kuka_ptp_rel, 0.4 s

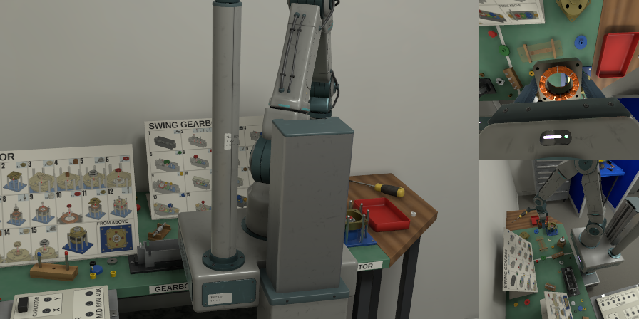R joints 37 19 6 126 -4 35 -33, 395 -205 207, 0 0 -100, 9 -100 0, 83. Torso joints 597. Base. Camera -1177 355 846, 91 -19 -36, -20 -98 2

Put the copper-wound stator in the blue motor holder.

PTP_REL {A1 11.35, A2 2.73, A3 -3.11, A4 3.93, A5 0.42, A6 -6.76, A7 -11.95}
GRIP(72.8)
